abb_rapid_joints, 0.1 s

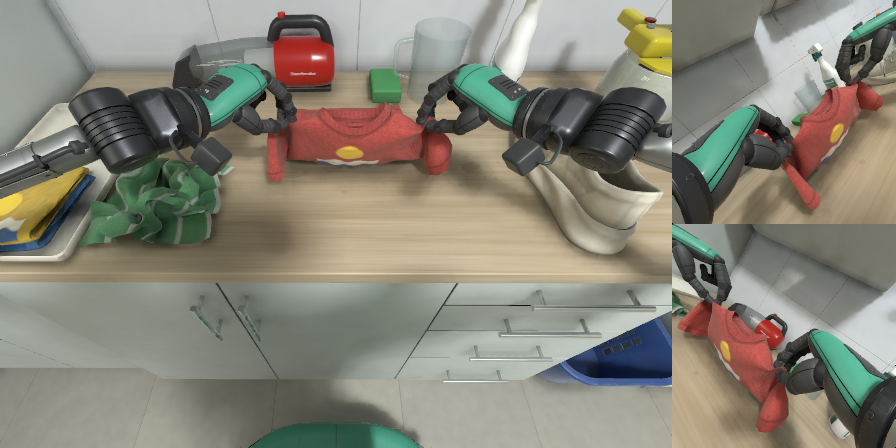R joints 68 73 -70 120 43 -17 41, 546 -141 1003, 45 38 -80, 68 44 59, 0, tips 16 42 123, 24 54 125, 6 54 124, -10 43 56, -22 42 51. L joints 62 63 -64 122 32 -27 49, 541 81 1005, 45 -39 -80, -68 43 -59, 0, tips 17 -45 122, 24 -57 125, 6 -54 124, -10 -43 56, -22 -42 51. Torso joints 249. Base. Head 0 46. Camera 131 0 1293, 60 0 -80, 0 -100 0
T_ROB_R: MoveAbsJ [67.5,72.6,-70.4,120.3,42.8,-16.8,41.0], vmax, fine, tool0;
T_ROB_R: g_MoveTo 0.0;
T_ROB_R: Set_thumb [15.6,42.2,122.8];
T_ROB_R: Set_index [24.4,54.5,125.0];
T_ROB_R: Set_middle [6.3,53.9,124.2];
T_ROB_R: Set_ring [-10.1,43.3,55.8];
T_ROB_R: Set_little [-21.9,41.9,50.5];
T_ROB_L: MoveAbsJ [61.8,62.5,-63.8,122.1,31.6,-27.4,49.1], vmax, fine, tool0;
T_ROB_L: g_MoveTo 0.0;
T_ROB_L: Set_thumb [17.0,-45.0,121.8];
T_ROB_L: Set_index [24.0,-56.9,125.1];
T_ROB_L: Set_middle [5.8,-54.3,124.1];
T_ROB_L: Set_ring [-10.0,-43.2,55.6];
T_ROB_L: Set_little [-21.9,-41.9,51.0];
Set_torso [248.9];
Set_base [0.0,0.0,0.0];
Set_head [0.1,45.9];

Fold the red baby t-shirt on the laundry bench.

T_ROB_R: MoveAbsJ [64.9,74.1,-69.6,122.7,40.2,-17.3,43.3], vmax, fine, tool0;
T_ROB_R: Set_thumb [17.5,56.6,117.0];
T_ROB_R: Set_index [22.1,45.9,121.7];
T_ROB_R: Set_middle [5.6,46.1,120.2];
T_ROB_R: Set_ring [-10.2,43.6,55.6];
T_ROB_R: Set_little [-21.5,41.9,50.5];
T_ROB_L: MoveAbsJ [59.1,63.8,-63.2,124.5,29.1,-28.1,50.8], vmax, fine, tool0;
T_ROB_L: g_MoveTo 0.6;
T_ROB_L: Set_thumb [16.9,-56.7,116.8];
T_ROB_L: Set_index [21.9,-47.0,121.2];
T_ROB_L: Set_middle [5.5,-47.0,120.3];
T_ROB_L: Set_ring [-9.9,-42.8,55.7];
T_ROB_L: Set_little [-21.3,-41.1,51.3];
